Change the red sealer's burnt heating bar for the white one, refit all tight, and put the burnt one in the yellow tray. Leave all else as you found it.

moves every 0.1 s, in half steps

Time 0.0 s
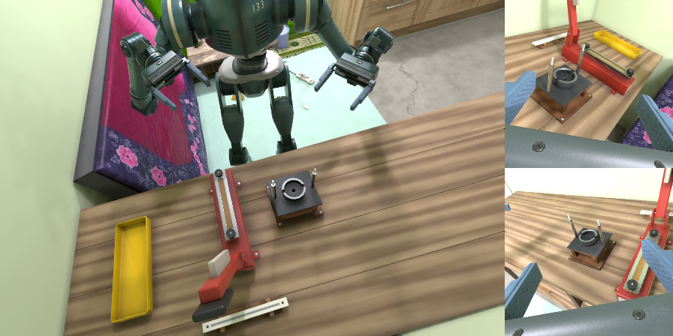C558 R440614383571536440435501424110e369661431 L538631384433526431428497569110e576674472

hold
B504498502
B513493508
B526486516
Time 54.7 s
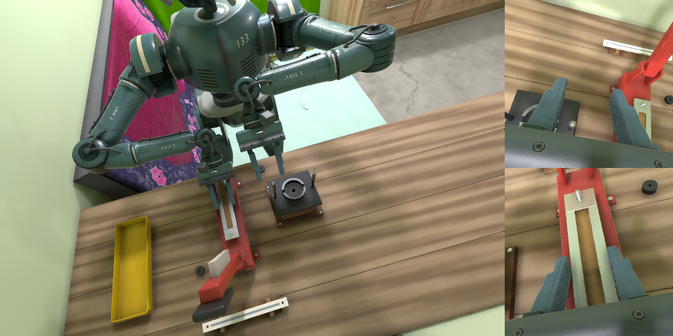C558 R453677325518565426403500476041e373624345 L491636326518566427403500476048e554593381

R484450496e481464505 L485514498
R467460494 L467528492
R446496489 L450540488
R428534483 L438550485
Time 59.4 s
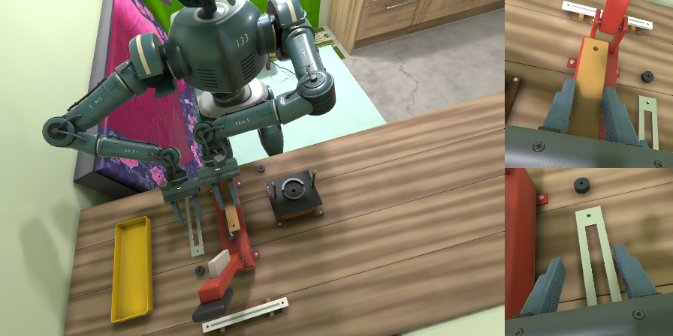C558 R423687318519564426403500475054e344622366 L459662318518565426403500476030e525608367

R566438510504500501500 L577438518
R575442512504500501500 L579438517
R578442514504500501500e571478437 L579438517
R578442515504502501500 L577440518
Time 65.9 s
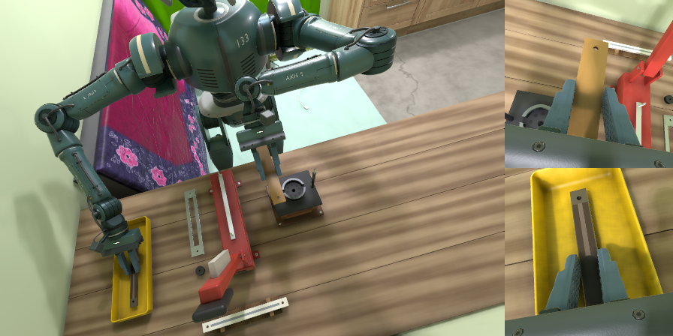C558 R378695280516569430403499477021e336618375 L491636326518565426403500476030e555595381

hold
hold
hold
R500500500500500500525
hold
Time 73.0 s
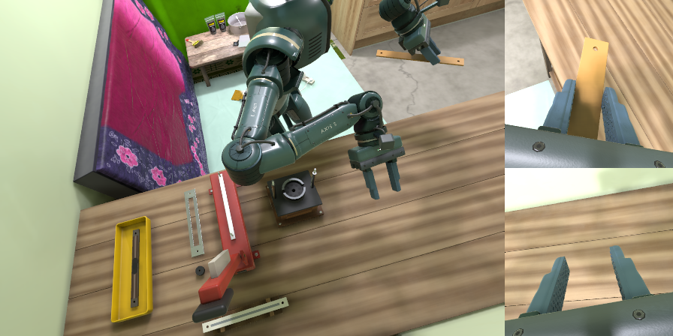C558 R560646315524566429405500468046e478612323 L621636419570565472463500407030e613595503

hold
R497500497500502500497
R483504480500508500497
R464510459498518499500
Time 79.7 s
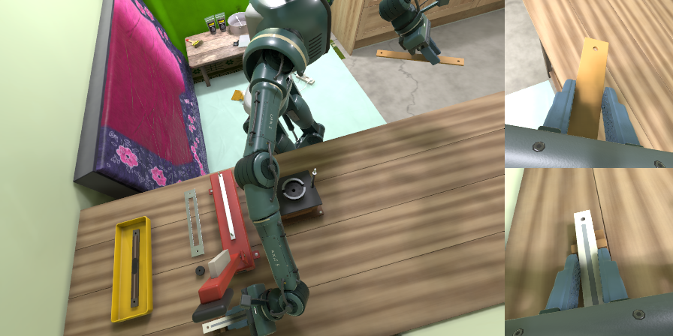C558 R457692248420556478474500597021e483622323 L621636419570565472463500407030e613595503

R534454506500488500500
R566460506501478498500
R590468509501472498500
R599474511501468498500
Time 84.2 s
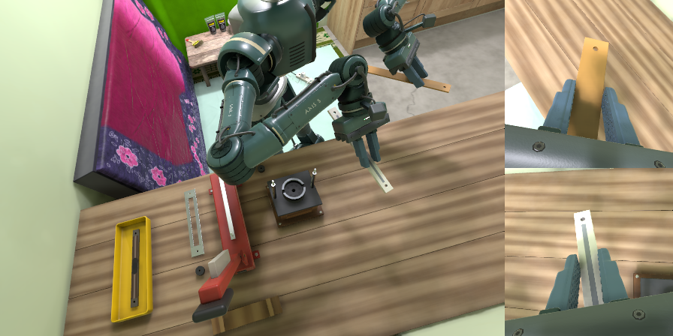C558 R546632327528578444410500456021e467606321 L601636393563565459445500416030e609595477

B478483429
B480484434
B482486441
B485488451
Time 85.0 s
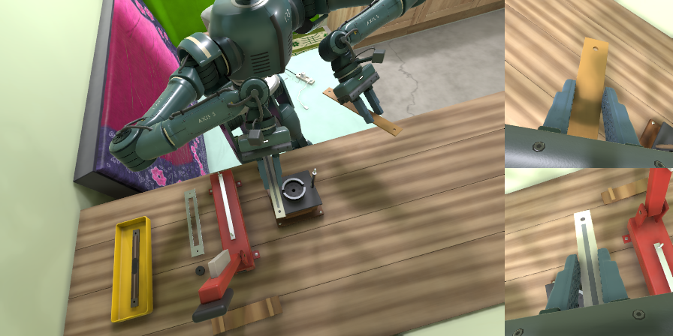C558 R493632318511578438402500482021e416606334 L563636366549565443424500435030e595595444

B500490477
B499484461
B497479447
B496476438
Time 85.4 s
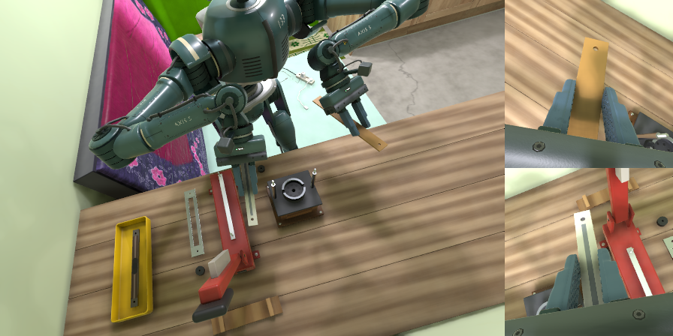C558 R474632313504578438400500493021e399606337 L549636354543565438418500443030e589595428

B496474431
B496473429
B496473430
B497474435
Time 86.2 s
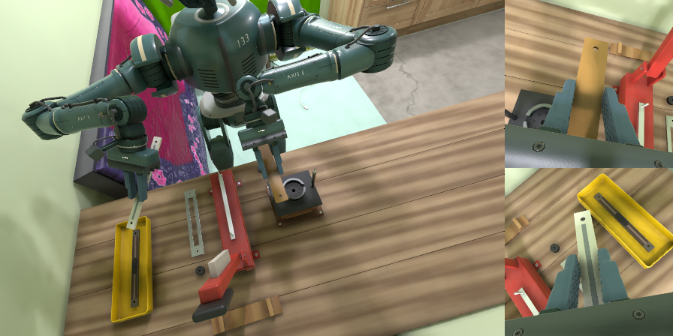C558 R406632315482578440404500529021e345606364 L491636326518565427403500476030e555595381

hold
hold
hold
hold
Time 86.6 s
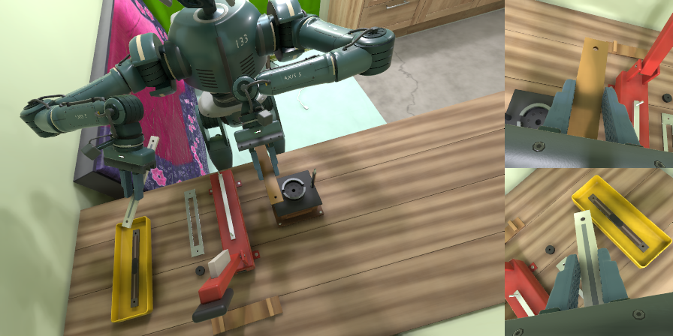C558 R405632315481578440404500529021e344606365 L490636326517565426403500477030e554595381

hold
hold
hold
R521512501496494501500
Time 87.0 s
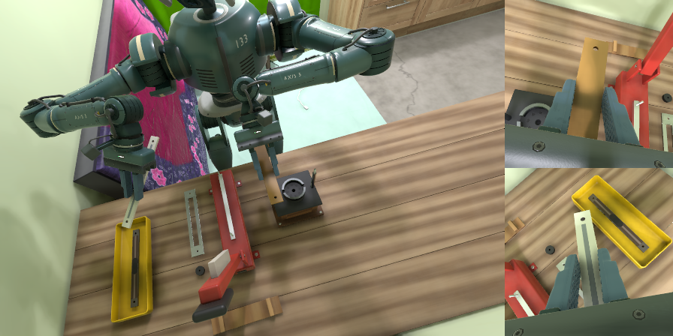C558 R405632315482578440404500529021e344606365 L490636326517565426403500477030e554595381

R546528503492486502500
R569542503488478503500
R582550504486474504500
R588556504486472502500
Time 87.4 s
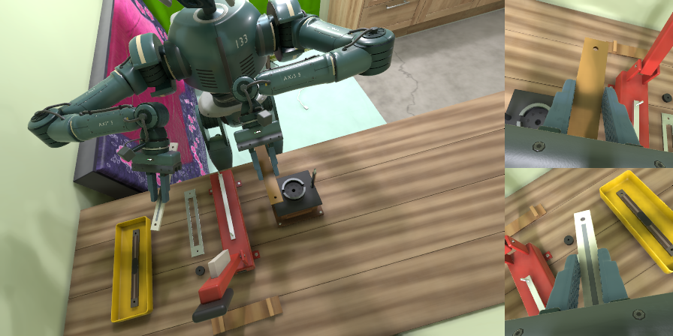C558 R418640316489572432401499515021e350608359 L490636326517565426403500477030e554595381

R590556504485472500500
R590554506485472500500
R591554507485470500500
R591556507484470500500e554530468
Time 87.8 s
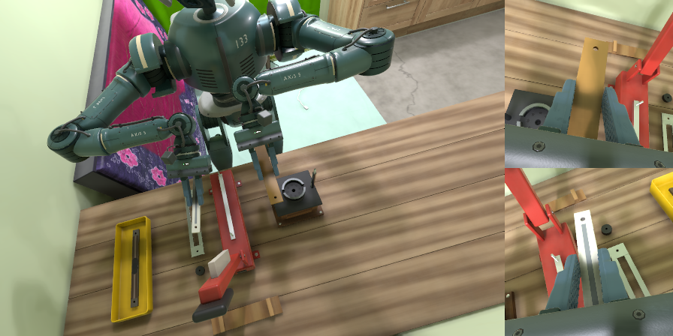C558 R441654317507563423400500491021e361615350 L490636326517565426403500477030e554595381

R586556507485472498500
R571558504489478497500
R550560503491484498500
R526554504
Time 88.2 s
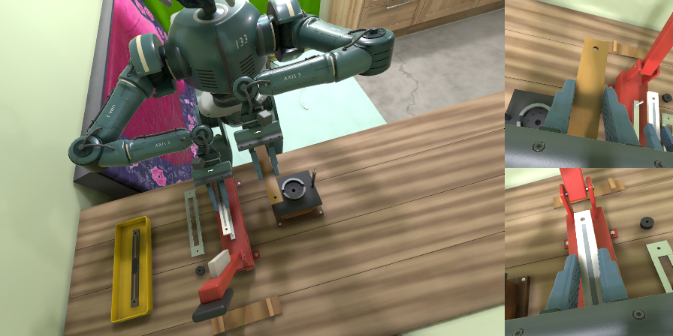C558 R454665318518557420403500478021e371623345 L490636326517565426403500477030e554595381

R506540500
R500520500
R500506500
hold
hold
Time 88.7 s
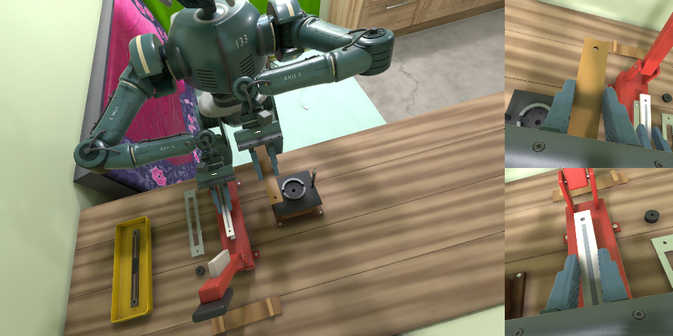C558 R455671318519556420403500477021e372626346 L490636326517565426403500477030e554595381

hold
R498502501
R498506499
R500508500
R500510500
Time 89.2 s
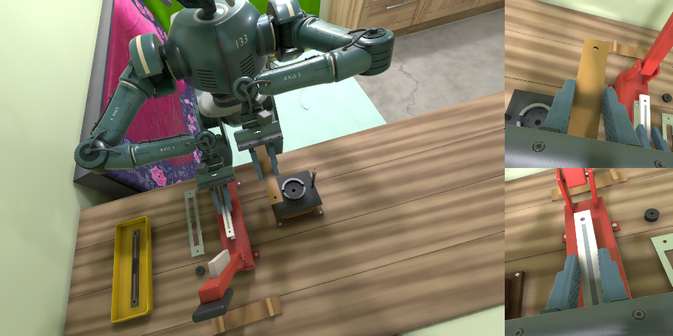C558 R455672318519556420403500477021e372627346 L490636326517565426403500477030e554595381

R500510500
R500510500
R500510500
R500510500
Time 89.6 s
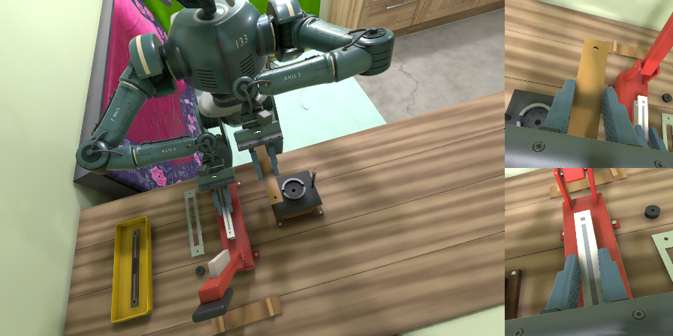C558 R455674318519556420403500477021e372628346 L490636326517565426403500477030e554595381

R500510500
R500510500
R501510502
R501510502
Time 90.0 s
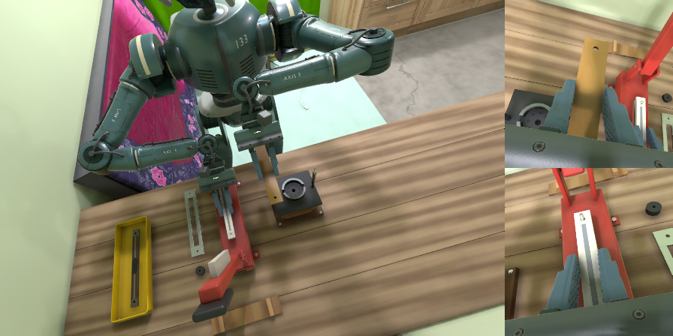C558 R455676318519556419403500477021e372629346 L490636326517565426403500477030e554595381

R500510500
R500510500
R500510500
R500510500
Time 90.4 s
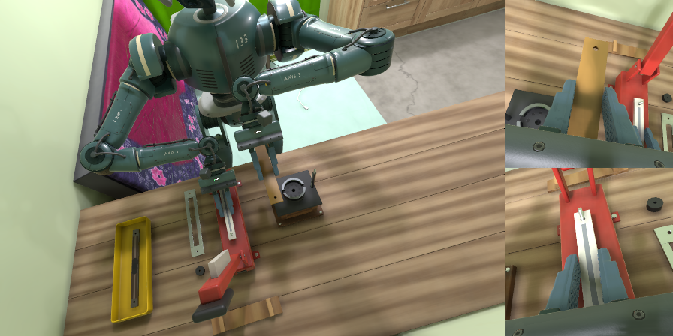C558 R455679318519556420403500477021e373631346 L490636326517565426403500477030e554595381

R500510500
R500510500
hold
hold
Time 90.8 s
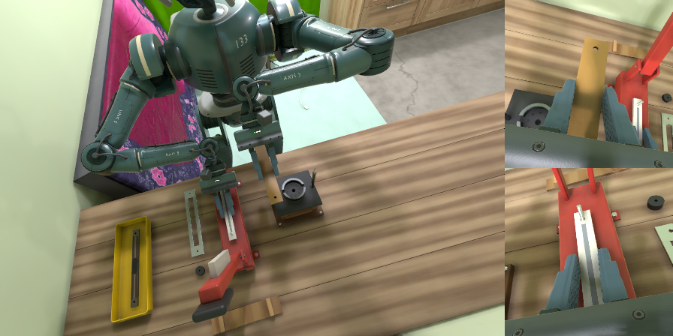C558 R455680318519556419403500477021e373631346 L490636326517565426403500477030e554595381

R501504502500500500537
hold
hold
hold
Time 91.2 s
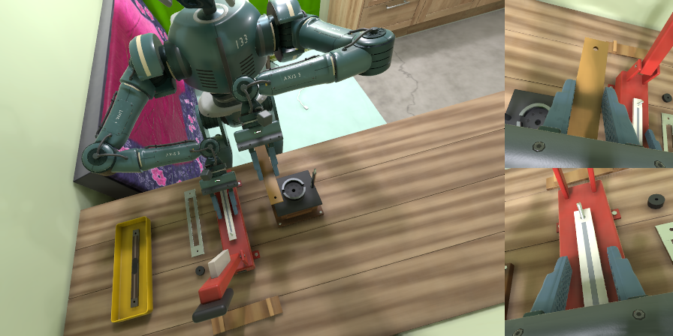C558 R455681318519556419403500477045e373632346 L490636326517565426403500477030e554595381

hold
hold
R499496498
R498476499
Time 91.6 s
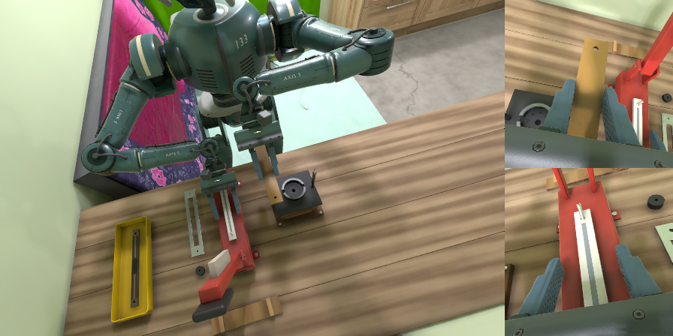C558 R455680318519556419403500477058e373632346 L490636326517565426403500477030e554595381

R494456500 L498502499
R471458499502500501500 L480514495
R444476498506500500500 L460530490
R419504498507498502500e416472542 L440546484
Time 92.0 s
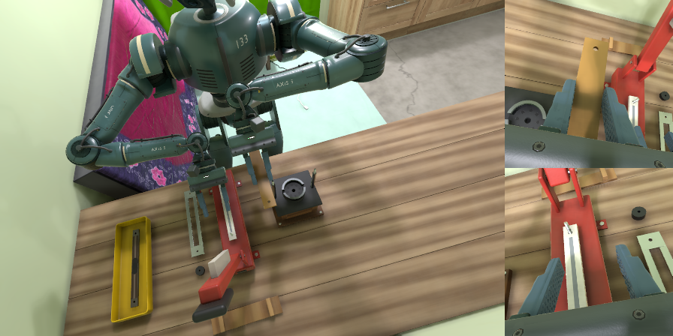C558 R446673318519558421403500477058e365626349 L484640324518565426403500477030e550597378

R405530500509498502500 L427558482
R403540500509500502500 L423562481500500500500
R409540501509500502500 L421562481
R428530500507498502500 L420560479
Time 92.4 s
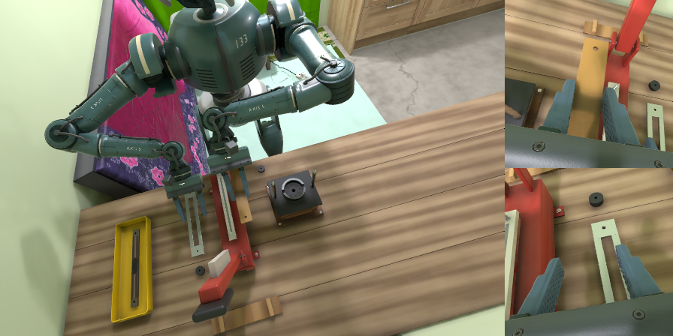C558 R426681318519563425403500476058e346623363 L467654320518566427403500476030e533604370

R448522499 L423562481
R473512499502500501500 L438566485
R492504500 L458564488500500500500
L478554493
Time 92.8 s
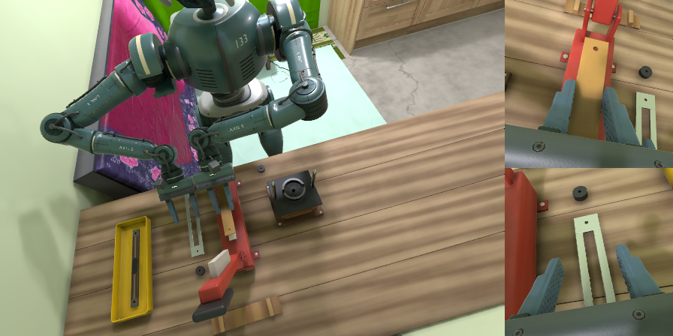C558 R421683318519564426403500475058e341622369 L455668316518566427403500476030e518613367

L494540500
L501522502
hold
hold
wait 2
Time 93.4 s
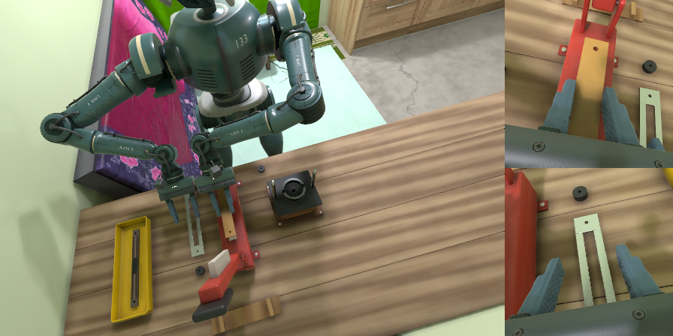C558 R421683318519564426403500475058e341622369 L455672317518566427403500476030e517616367

hold
hold
R502500499 L502498499
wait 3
L500502500
L498504501
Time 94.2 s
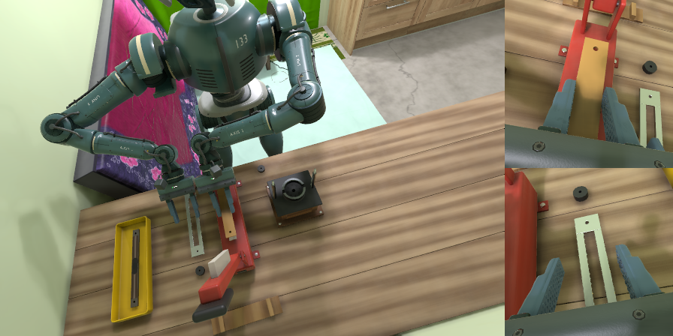C558 R421683318519564426403500475058e341622369 L455671316518566427403500476030e517616367

L498506501
L500508500
L500510500
L500510500
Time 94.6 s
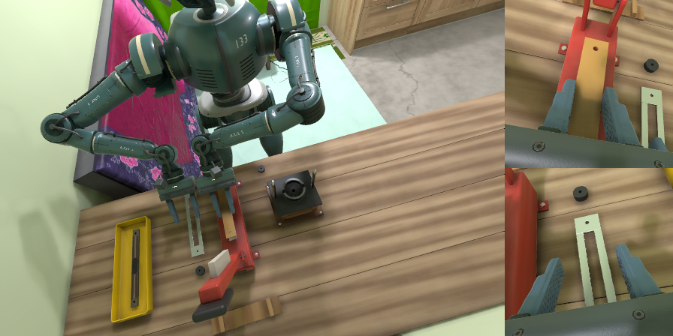C558 R421683318519564426403500475058e341622369 L455673317518566427403500476030e516617367

L500510500
L500510500
L500510500
L500510500
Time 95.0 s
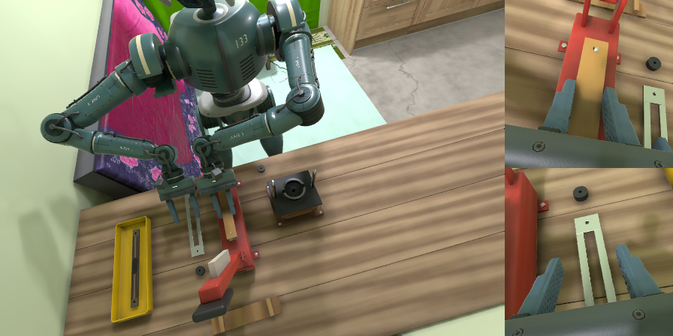C558 R421683318519564426403500475058e341622369 L455675316518566427403500476030e516618367

L500510500
L500510500
L500510500
L500510500
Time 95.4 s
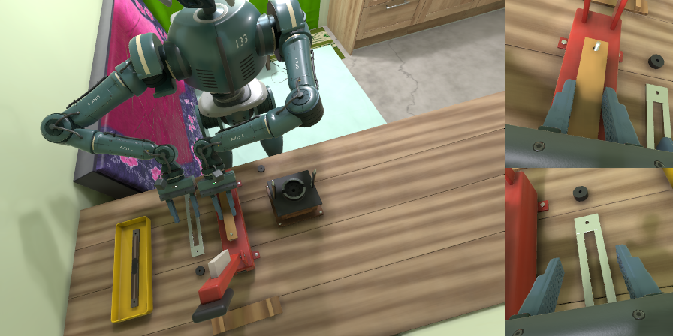C558 R421683318519564426403500475058e341622369 L455678316518566427403500476030e516620367

L500510500
L500510500
L500508500
hold
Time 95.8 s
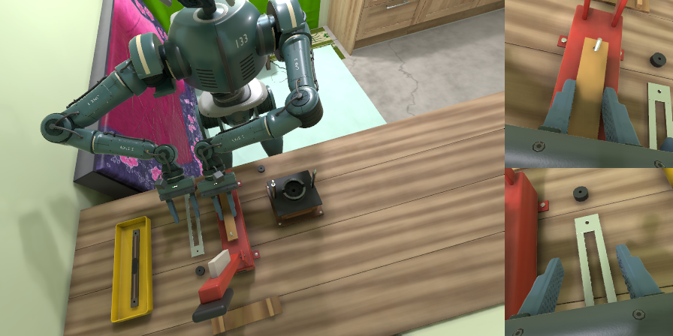C558 R421683318519564426403500475058e341622369 L455679316518565427403500476030e516621367

hold
R499518498
R499534498
R500538500
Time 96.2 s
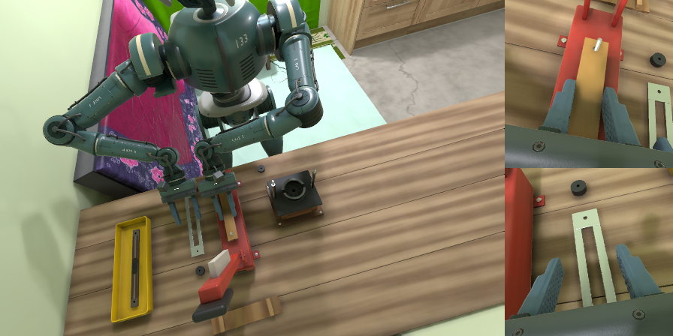C558 R421687317518564426403500476058e342623368 L455679316518565427403500476030e516621367

R502536499
R500536500
R500532500
R500526500
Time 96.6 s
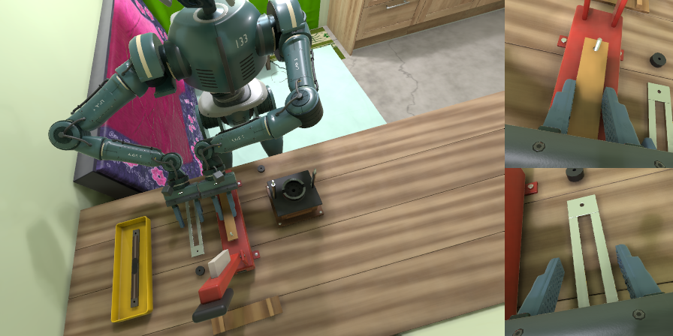C558 R421695317519564426403500476058e344627367 L455679316518565427403500476030e516621367

R500522500
R500512500
hold
hold
R500502500500500500474
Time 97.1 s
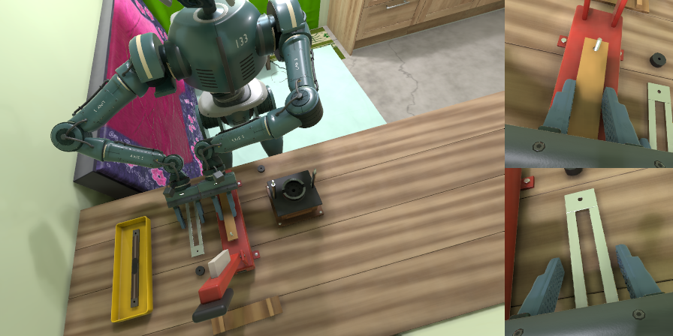C558 R421697317519564426403500476058e344628366 L455679316518565426403500476030e516621367

hold
hold
hold
hold
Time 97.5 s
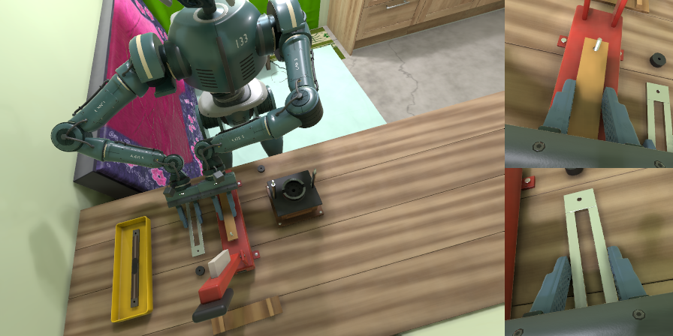C558 R422697318519564426403500476042e344628366 L455679316518565426403500476030e516621367

hold
hold
hold
L500500500500500500500
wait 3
L499500498500500500518
hold
hold
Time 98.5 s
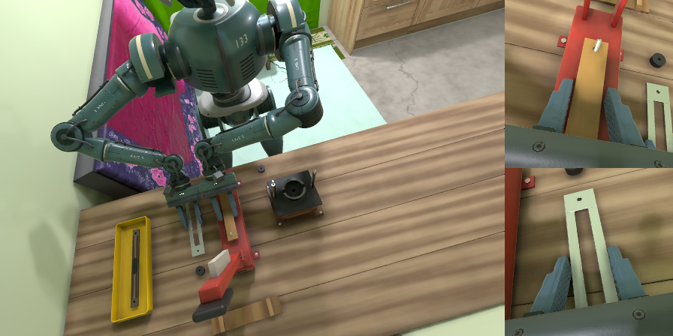C558 R422697318519564426403500476041e344628366 L455679316518565426403500476040e516621367

hold
hold
hold
L500494500
L501476502
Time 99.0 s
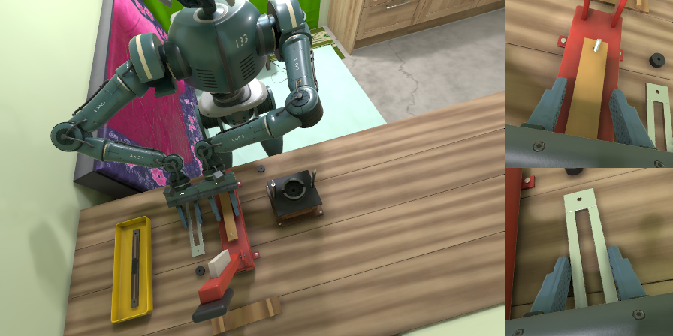C558 R422697318519564426403500476041e344628366 L455679316518565426403500476048e516620367

L506460507504498501500
L511454520516496504500
L519460534527494508500
L526478551535490509500
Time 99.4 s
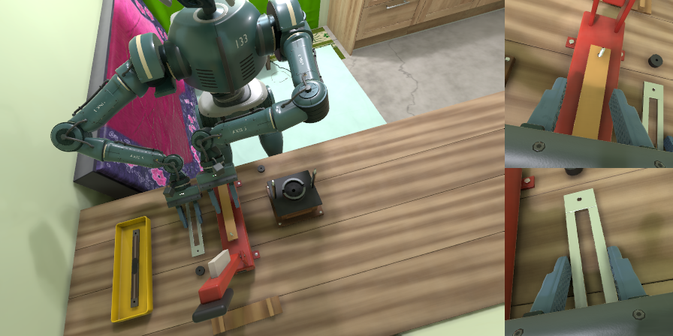C558 R421697318519564426403500476041e344628366 L457669321517573434404499474048e520615367

R500492500 L531496564542480512500
R502470499 L535504570543468516500
R513446501 L535506571540458519500
R528430505 L536504573534448520500e531510507
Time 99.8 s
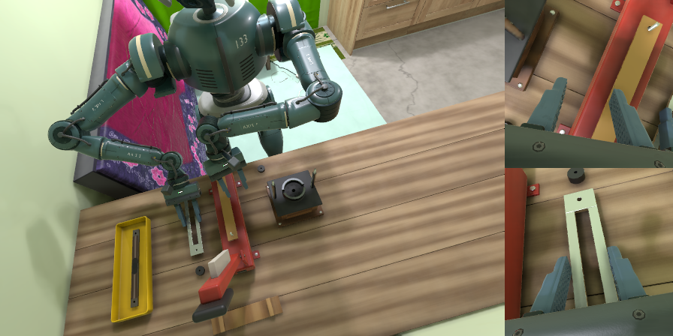C558 R422693318518565426403500476041e343626367 L463669333518590460410499457048e528618368

R544424509 L533502572530438519500e535496507
R561424513 L532500566523430519500e537488509
R572428514 L529502563518424520500e547490513
R577430517 L528502559513420519500
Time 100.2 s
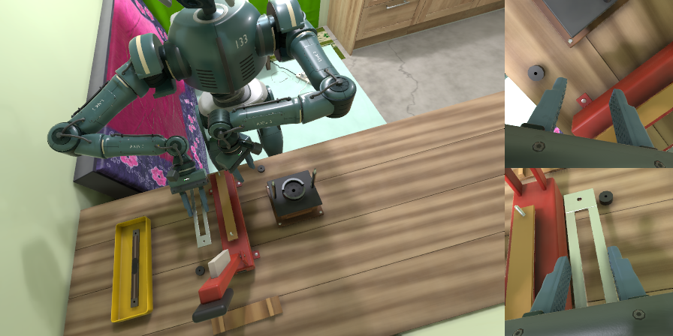C558 R434675320518565426403500476041e351623358 L471669350515598490446499416048e537616370

R577430517499500498500 L527500555509416518500
R575430518e579474446 L524498552504414515500
R566452516 L522500546501412512500
R544502509 L522504544501410510500
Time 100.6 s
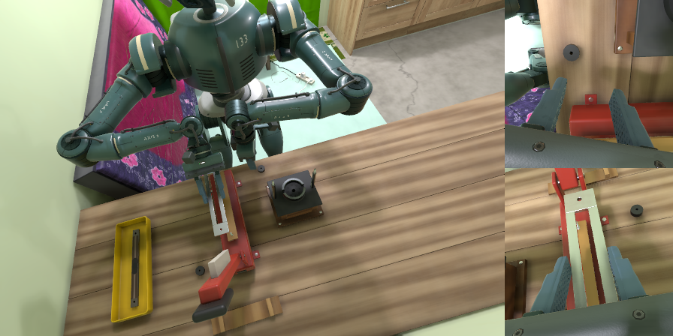C558 R449662324519564426403500475041e367619347 L476669360506600499499499400048e547621375

R522544505 L518516539500418508500
R509550502 L513538528499436504500
R502534501500500500500 L508554516499460502500
R500516500 L504552507499482502500
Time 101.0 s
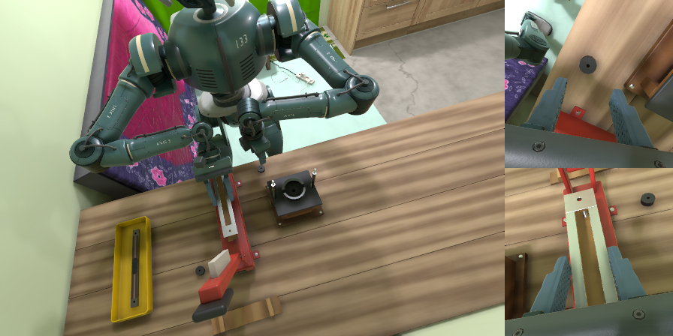C558 R453670325519564426403500476041e371624346 L480675368501600500551500414048e554627380

L501538502
L500520500
hold
R498498501
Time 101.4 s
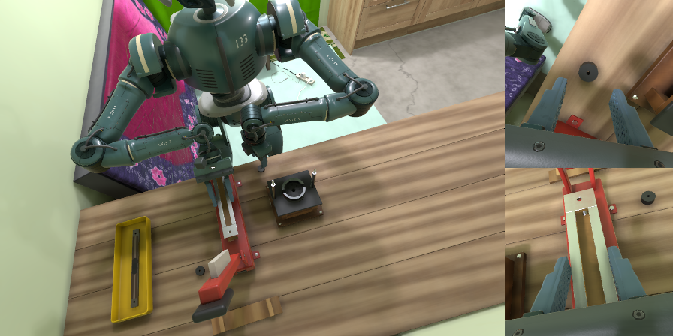C558 R453671325519564426403500476041e371625346 L480682368499600500554500416048e554630381

hold
R500500500
R500504500
R501506502
R501508502
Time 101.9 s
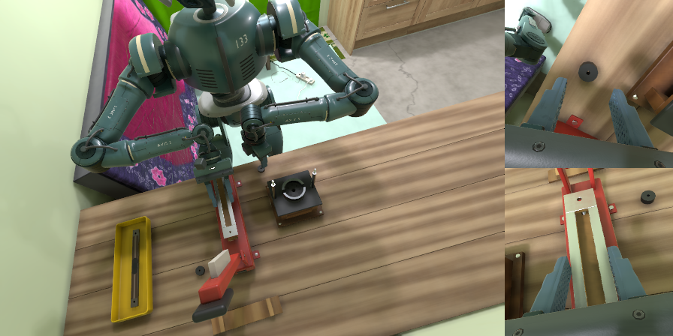C558 R453672325519564426403500476041e371625346 L480682368500600500554500416048e554630381

R500508500
R500508500
R500508500
R501510502
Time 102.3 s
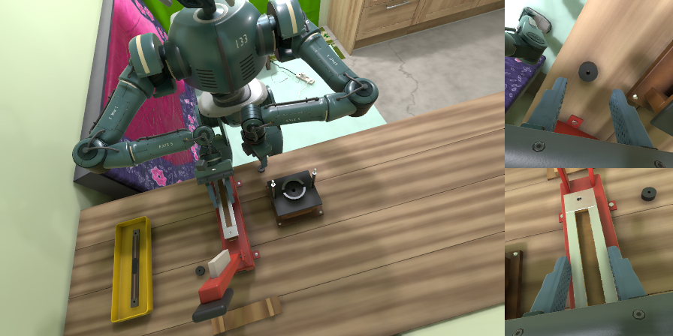C558 R453673325519564426403500476041e371626346 L480682368500600500554500416048e554630381

R500508500
R500508500
R498508501
R499510502
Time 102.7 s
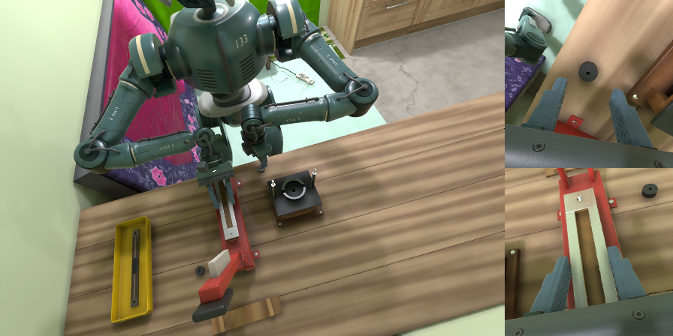C558 R453676325519564426403500476041e371627346 L480682368500600500554500416048e554630381

R500510500
R500508500
R500506500
hold
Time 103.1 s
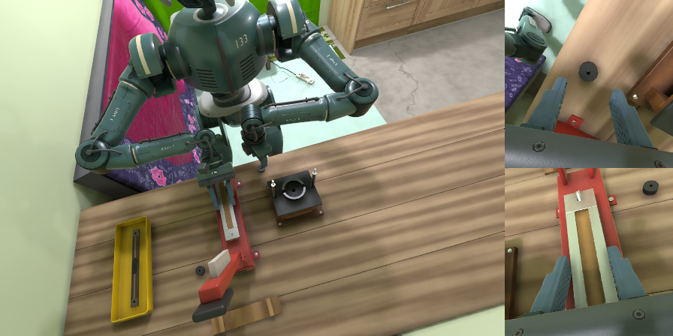C558 R453677325519564426403500476041e371628346 L480682368500600500554500416048e554630381

hold
R500500500
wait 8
R500500500500500500513
hold
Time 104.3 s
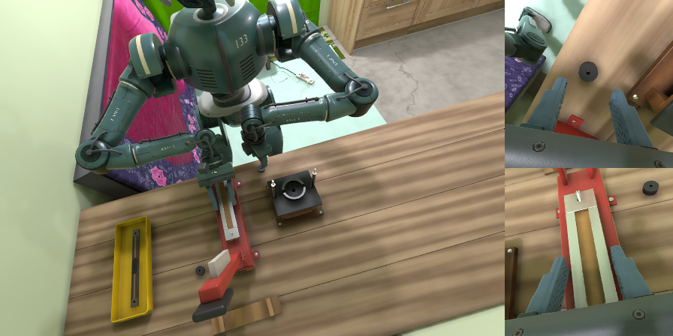C558 R453677325519564426403500476052e372628346 L480682368500600500554500416048e554630381

hold
hold
R500490500
R500472500
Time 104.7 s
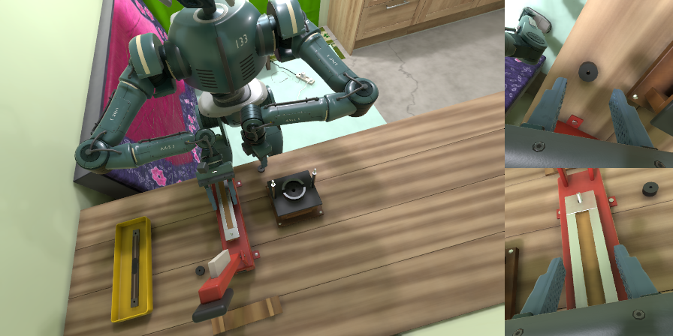C558 R453677325519564426403500476054e371628346 L480682368500600500554500416048e554630381

R496458493504502501500
R488454478514504505500
R483464465522506507500
R478484456528508505500
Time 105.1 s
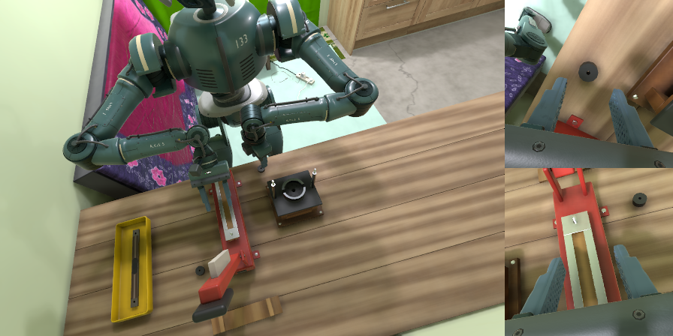C558 R450668319514573433402499479054e369621346 L480682368499600500554500416048e554630381

R475498451533508506500
R472504447534510506500
R472504447534512504500
R472504447534512504500
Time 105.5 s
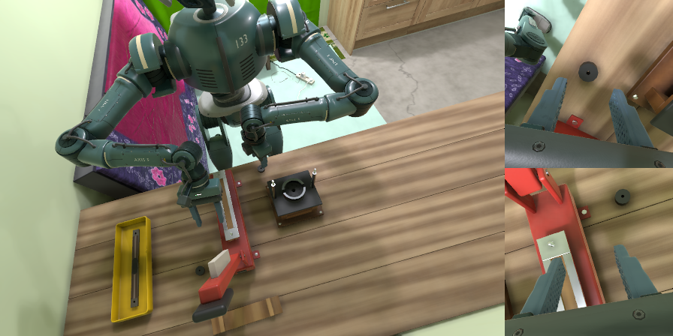C558 R444668308507588454401500487054e367617347 L480682368500600500554500416048e554630381

R472504447532512504500
R471504445532514504500
R471504443532516502500
R472502441531516500500
